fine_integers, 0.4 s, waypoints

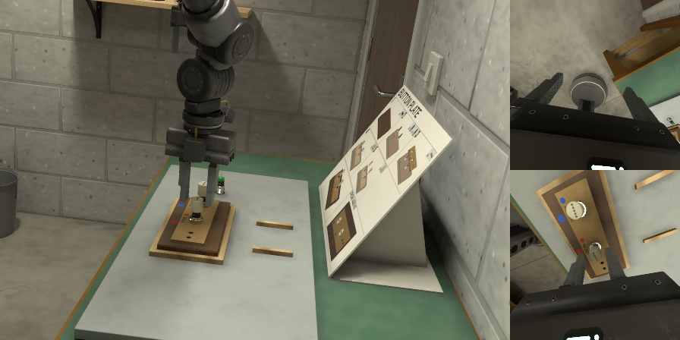R 275 -549 91, 0 0 -100, 60 -80 1, 36. L 651 53 220, 0 0 -100, 0 -100 0, 110. Base. Camera -313 -1330 498, 64 69 -34, 76 -64 11
27476,-54877,9124,29769,9882,15,3552,65146,5347,22025,-31410,-2,9,11000,0,0,0

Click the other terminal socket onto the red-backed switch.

26969,-54112,16985,29714,9872,122,3552,65118,5377,22003,-31411,-2,2,11000,-5,-1,-5
